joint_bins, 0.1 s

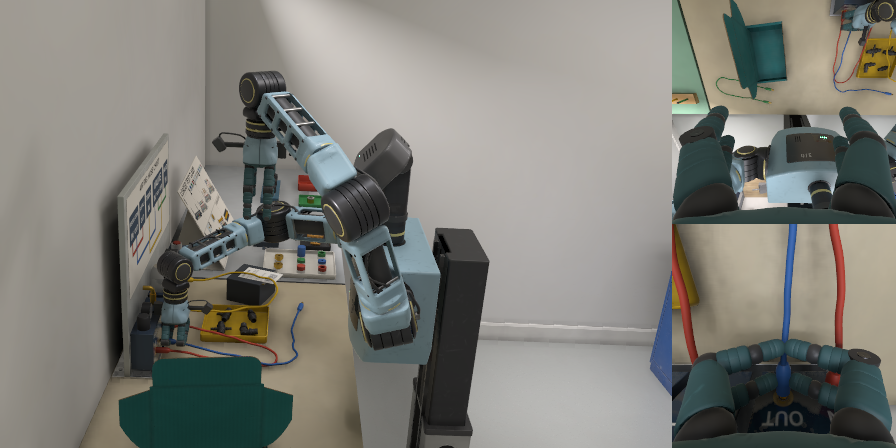R joints 82 35 -96 78 86 -79 -46, 542 -184 43, 0 0 -100, 0 100 0, 0, tips 19 -6 110, 19 8 110, -19 12 108, -19 -13 108. L joints 164 21 -116 74 -26 115 -38, 328 108 545, 0 0 -100, 0 -100 0, 112, tips 19 66 131, 19 -66 131, -19 -66 131, -19 66 131. Torso joints 752. Base. Camera 255 1503 1032, -5 -93 -35, -100 3 6

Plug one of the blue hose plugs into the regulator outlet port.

128 125 129 122 129 128 125 0 128 128 128 128 127 128 128 127 127 128 128 128 127 128 128 127 128 128 128 255 128 128 128 128 128 128 128 128 128 128 128 128 128 128 128 128
